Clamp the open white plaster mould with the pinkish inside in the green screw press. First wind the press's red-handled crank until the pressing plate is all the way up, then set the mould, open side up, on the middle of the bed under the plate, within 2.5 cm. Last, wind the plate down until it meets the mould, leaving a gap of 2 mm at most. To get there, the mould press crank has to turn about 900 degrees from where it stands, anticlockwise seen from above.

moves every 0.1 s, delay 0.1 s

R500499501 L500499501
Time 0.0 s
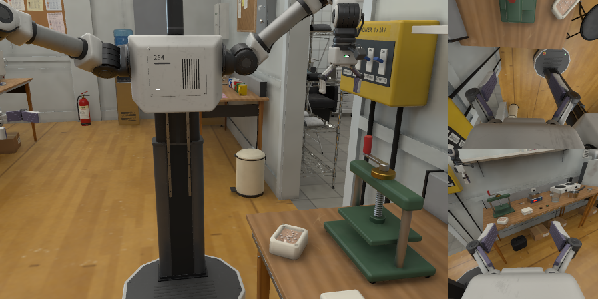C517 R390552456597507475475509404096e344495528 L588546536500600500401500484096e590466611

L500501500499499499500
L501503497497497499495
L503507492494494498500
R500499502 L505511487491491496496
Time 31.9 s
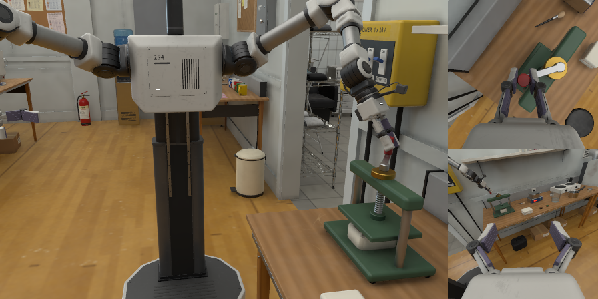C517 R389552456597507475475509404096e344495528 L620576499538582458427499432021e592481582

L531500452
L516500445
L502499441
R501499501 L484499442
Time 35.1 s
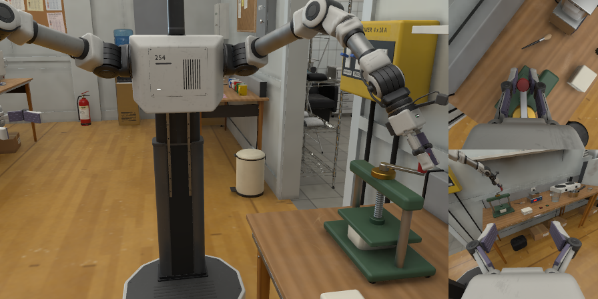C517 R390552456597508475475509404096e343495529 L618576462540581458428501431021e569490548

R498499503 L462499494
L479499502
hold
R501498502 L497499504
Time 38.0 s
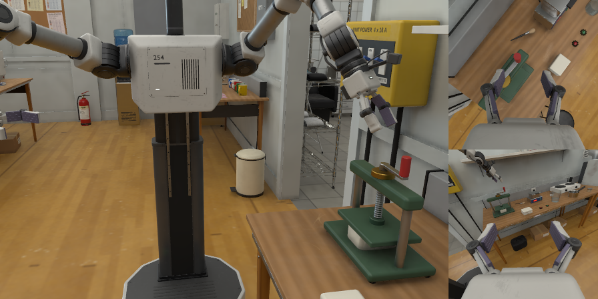C517 R390552456597507475475509404096e343495529 L594554468541581458428500430070e557468557

done
